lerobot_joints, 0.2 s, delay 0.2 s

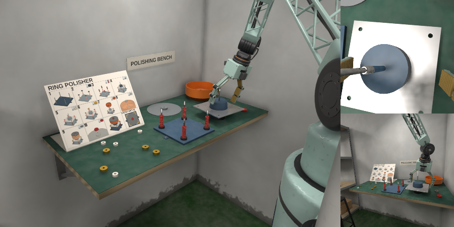R joints 43 59 84 31 36 -62, 778 -564 87, 27 16 -95, -9 -98 -19, 168. Torso joints 227. Base. Camera -85 608 625, 68 -62 -39, -67 -74 1
{"j1.pos": 43.2, "j2.pos": 58.7, "j3.pos": 83.8, "j4.pos": 30.7, "j5.pos": 36.0, "j6.pos": -61.5, "grip.pos": 95, "t1.pos": 227.0, "forward.pos": 0.0, "left.pos": 0.0, "turn_left.pos": 0.0}

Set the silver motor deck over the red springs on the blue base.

{"j1.pos": 43.2, "j2.pos": 60.1, "j3.pos": 83.9, "j4.pos": 32.0, "j5.pos": 34.2, "j6.pos": -62.9, "grip.pos": 95, "t1.pos": 227.1, "forward.pos": -0.1, "left.pos": 0.0, "turn_left.pos": 0.0}
